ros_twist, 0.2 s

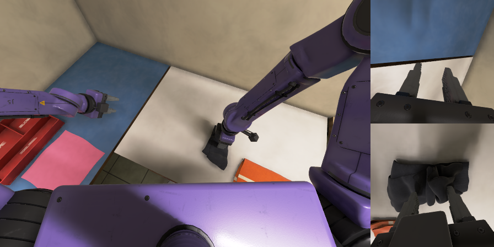R 338 -169 835, 1 0 -100, 96 -30 1, 57. L 474 303 920, 52 -25 -82, 74 -35 57, 42. Base. Camera 112 0 1460, 44 -1 -90, -2 -100 0

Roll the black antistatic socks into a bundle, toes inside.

right_twist: {linear: {x: -0.002, y: -0.001, z: 0.000}, angular: {x: 0.00, y: 0.00, z: 0.00}}
right_gripper: {position: 0.057}
left_twist: {linear: {x: 0.000, y: 0.000, z: 0.000}, angular: {x: 0.00, y: 0.00, z: 0.00}}
left_gripper: {position: 0.042}
cmd_vel: {linear: {x: 0.000, y: 0.000}, angular: {z: 0.00}}
